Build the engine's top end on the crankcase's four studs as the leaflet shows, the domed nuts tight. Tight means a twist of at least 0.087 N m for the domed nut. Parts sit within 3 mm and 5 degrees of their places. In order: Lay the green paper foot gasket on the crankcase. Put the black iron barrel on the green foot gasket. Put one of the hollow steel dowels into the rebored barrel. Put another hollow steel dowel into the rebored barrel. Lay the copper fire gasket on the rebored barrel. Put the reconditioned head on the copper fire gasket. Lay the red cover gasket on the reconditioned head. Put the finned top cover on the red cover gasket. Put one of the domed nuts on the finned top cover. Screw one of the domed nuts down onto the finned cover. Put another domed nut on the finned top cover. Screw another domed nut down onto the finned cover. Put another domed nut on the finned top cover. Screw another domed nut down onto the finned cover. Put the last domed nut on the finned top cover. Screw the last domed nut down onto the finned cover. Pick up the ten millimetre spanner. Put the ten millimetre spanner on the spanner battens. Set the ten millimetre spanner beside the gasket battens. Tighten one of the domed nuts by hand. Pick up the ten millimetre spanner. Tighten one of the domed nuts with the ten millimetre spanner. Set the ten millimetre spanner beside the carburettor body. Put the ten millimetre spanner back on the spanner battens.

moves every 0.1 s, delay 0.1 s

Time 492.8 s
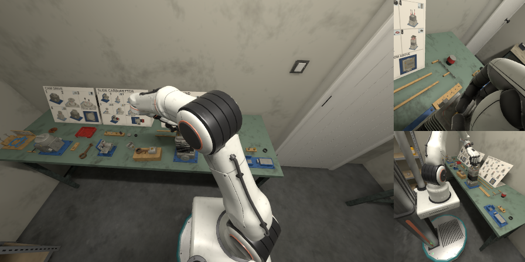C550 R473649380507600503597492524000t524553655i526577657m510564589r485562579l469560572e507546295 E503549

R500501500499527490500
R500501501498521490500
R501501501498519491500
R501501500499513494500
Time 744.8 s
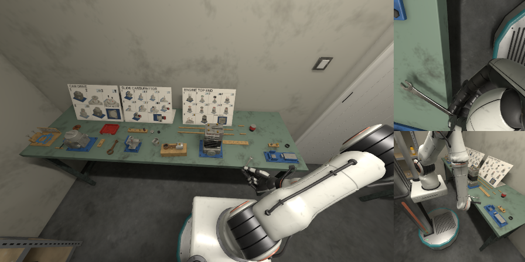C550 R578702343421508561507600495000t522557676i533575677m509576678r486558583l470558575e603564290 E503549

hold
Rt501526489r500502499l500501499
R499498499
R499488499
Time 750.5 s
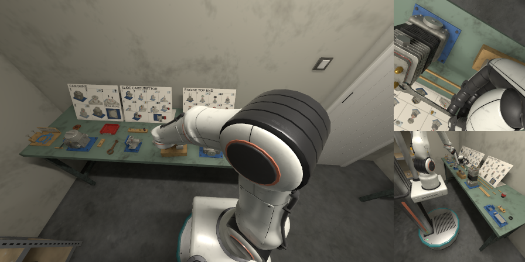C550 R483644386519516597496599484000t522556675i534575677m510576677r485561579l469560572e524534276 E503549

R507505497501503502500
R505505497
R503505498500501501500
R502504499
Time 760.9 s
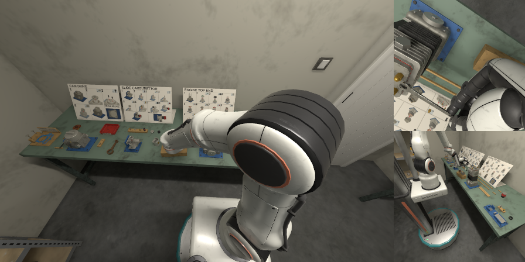C550 R486648386512512599492599489000t520558676i534573678m508572677r485561579l469560572e526533275 E503549

R501501497506499499500t502513496
R501500498504500500500t502514495i498493497
R501502499502500500500t501514495i498492497m500493496
R501503499
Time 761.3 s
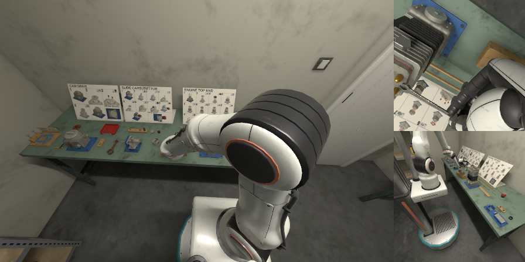C550 R486648386512503599493600498000t522560676i533573678m508572678r485561579l469560572e524534277 E503549

R502503499
hold
R501500500
hold
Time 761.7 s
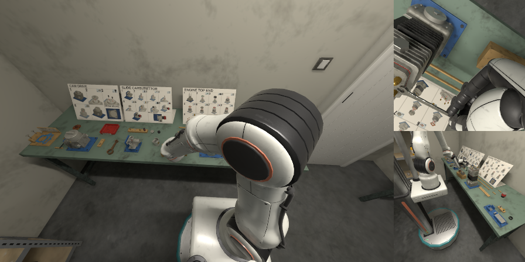C550 R486649385512503599494600498000t522560676i533572678m509572677r485561579l469560572e523534277 E503549

hold
hold
hold
Rt500511496i499495498m499494497
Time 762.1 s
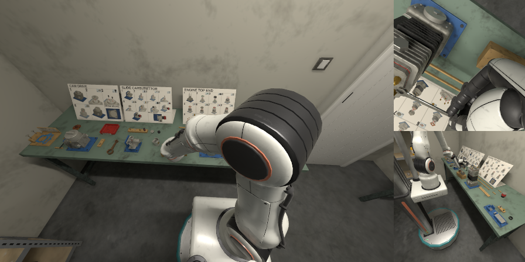C550 R486649386512503599494600498000t522559676i533573678m509572677r485561579l469560572e523534278 E503549

Rt500510497i499496498m499494498
Rt500509497
Rt500508497i499496498m499494497
Ri499496499
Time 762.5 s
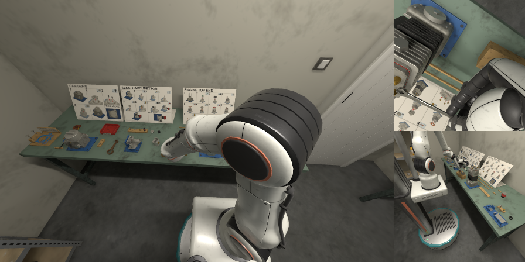C550 R486649386512503599494600498000t521557676i534574678m509574679r485561579l469560572e523534278 E503549

Rt499508498
Ri499496499
Rt499507498i499497499m500494497r500500501l501500501
Ri500498499r500499502l501499502
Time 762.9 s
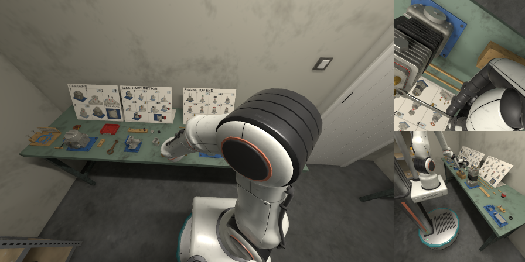C550 R486649386512503599494600498000t521555677i534574679m509575679r485561579l469560572e523534278 E503549

Rr500499503
Rr500499502l501499502
hold
R501500499501500500500
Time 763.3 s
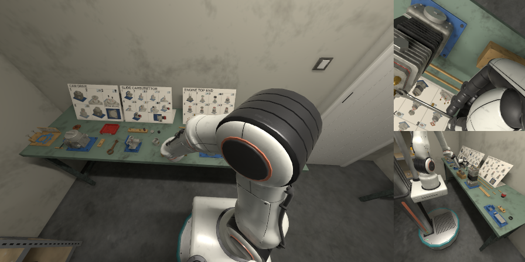C550 R486649386512503599494600498000t521554677i534574678m509575679r485560582l470558574e523534278 E503549

R501500499501502500500
R500500500502504500500
R498499500502505500500
R499500500502506499500
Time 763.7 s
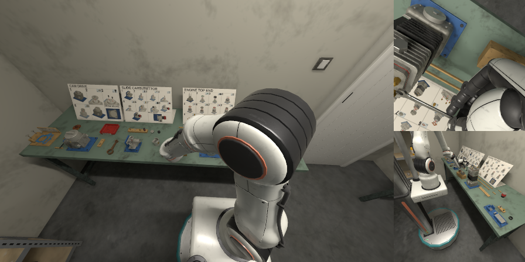C550 R486649386514501599494600500000t521554677i534574678m510575679r485560582l470558575e521535279 E503549

R499499500502507499500t501507498i499497499m499494497
R498500500503508499500
R498500500503507499500
R499501500502505499500t500509498r500500499l500500499
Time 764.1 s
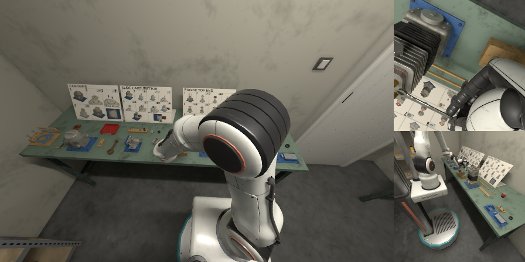C550 R486649386524497597495600504000t521554677i534574678m509575679r485560582l470558575e516537281 E503549

R499500499502505500500
R499499500502505500500t501507498i499497499m500496498
Rr500501499l500501499
Rt501508497
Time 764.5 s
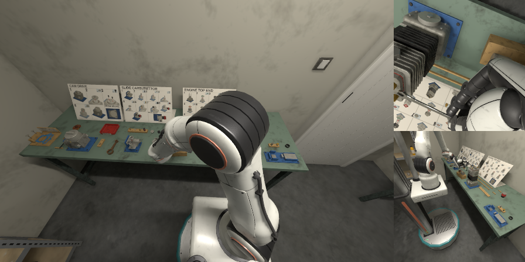C550 R485649386532495595497600507000t521556677i534573678m509573678r485560581l470558574e511539284 E503549

hold
R501499499
Rt500508498
R501499499500501500500
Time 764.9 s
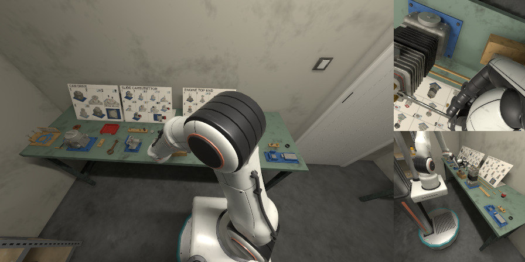C550 R485649386533494594497600507000t522556677i534573678m509574678r485561581l469559573e511539284 E503549

R501499500500503500500r500500499
R500499500500504500500i499497499
R500500499499503501500
R501500499499502501500
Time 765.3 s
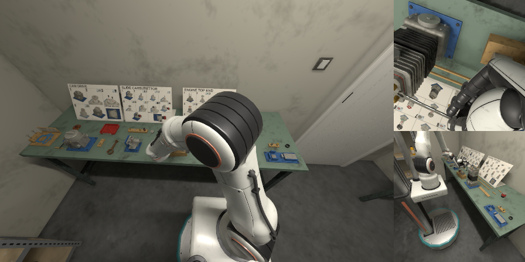C550 R485649386536495593497600507000t522554677i534573678m509574679r485561580l469559573e510540284 E503549

R501500499500501500500
R501502499
R501502499
hold
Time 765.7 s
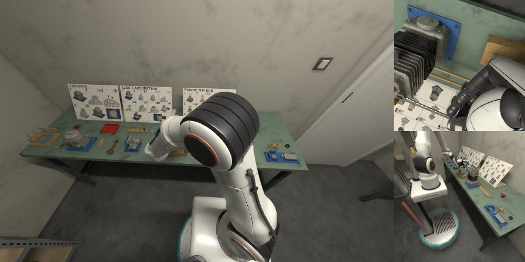C550 R485650385538495593497600506000t522554677i534573678m510575679r486561580l469559573e509540285 E503549

hold
hold
R503500501500499500500
R504500502500497501500
R505499504501496501500
